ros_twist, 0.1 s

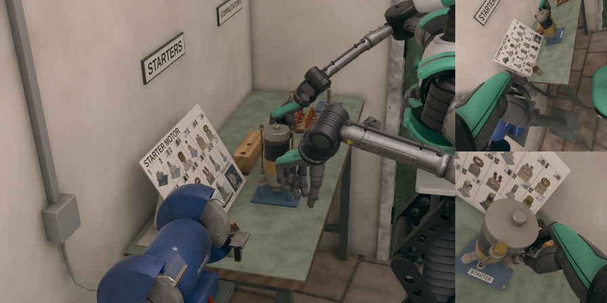R 467 -263 162, -1 2 -100, 100 -2 -1, 6, tips 15 37 124, 24 58 125, 6 59 125, -10 43 56, -22 42 51. L 273 370 343, 0 -1 -100, -64 77 -1, 24, tips 15 -27 124, 23 -67 125, 6 -66 125, -10 -41 66, -21 -39 60. Base. Camera 74 1404 956, 29 -85 -44, -95 -30 -5

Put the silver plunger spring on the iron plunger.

right_twist: {linear: {x: 0.002, y: 0.000, z: -0.042}, angular: {x: 0.00, y: 0.00, z: 0.00}}
right_gripper: {position: 0.000}
right_thumb: {thumb_x: 0.000, thumb_y: 0.000, thumb_z: 0.000}
right_index: {index_x: 0.000, index_y: 0.000, index_z: 0.000}
right_middle: {middle_x: 0.000, middle_y: 0.000, middle_z: 0.000}
right_ring: {ring_x: 0.000, ring_y: 0.000, ring_z: 0.000}
right_little: {little_x: 0.000, little_y: 0.000, little_z: 0.000}
left_twist: {linear: {x: 0.000, y: 0.000, z: 0.000}, angular: {x: 0.00, y: 0.00, z: 0.00}}
left_gripper: {position: 0.025}
left_thumb: {thumb_x: 0.000, thumb_y: 0.000, thumb_z: 0.000}
left_index: {index_x: 0.000, index_y: 0.000, index_z: 0.000}
left_middle: {middle_x: 0.000, middle_y: 0.000, middle_z: 0.000}
left_ring: {ring_x: 0.000, ring_y: 0.000, ring_z: 0.000}
left_little: {little_x: 0.000, little_y: 0.000, little_z: 0.000}
cmd_vel: {linear: {x: 0.000, y: 0.000}, angular: {z: 0.00}}
